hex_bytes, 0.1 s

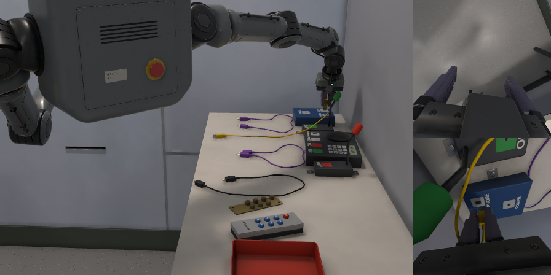R 448 539 1828, 1 91 41, -100 -2 8, 15. L -482 516 1584, 0 100 0, 81 0 59, 94. Base. Camera 1416, 0 35 94, 100 1 0

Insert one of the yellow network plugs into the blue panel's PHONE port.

8147ED833800800800EAB800800800800800800000800800800
